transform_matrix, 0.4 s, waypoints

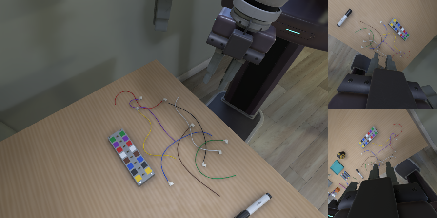R 511 -160 1158, 27 2 -96, -63 -75 -19, 23. L 545 25 1126, 25 -9 -96, 30 -94 16, 23. Camera 811 126 1423, -40 -37 -84, -67 74 -1
right matrix: 0.727 -0.633 0.268 0.511 -0.661 -0.750 0.020 -0.160 0.188 -0.191 -0.963 1.158; gripper: 0.023
left matrix: 0.921 0.295 0.253 0.545 0.326 -0.941 -0.088 0.025 0.212 0.164 -0.964 1.126; gripper: 0.023

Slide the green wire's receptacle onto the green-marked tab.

right matrix: 0.726 -0.633 0.268 0.511 -0.661 -0.750 0.021 -0.160 0.188 -0.192 -0.963 1.057
left matrix: 0.921 0.295 0.253 0.545 0.326 -0.941 -0.088 0.025 0.212 0.164 -0.964 1.024
